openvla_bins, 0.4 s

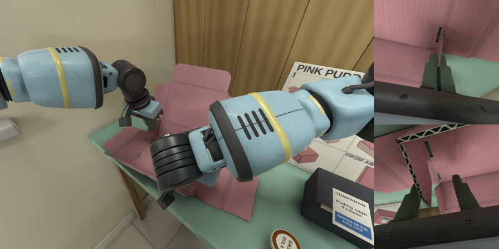R 45 118 430, 30 29 91, -88 -30 38, 50. L -122 10 551, 13 62 78, -88 -29 38, 2. Base. Head 0 38. Camera 407, 0 -79 -61

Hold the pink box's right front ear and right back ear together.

128 144 139 128 128 128 115 123 139 123 176 144 108 1 128 128 128 128 128
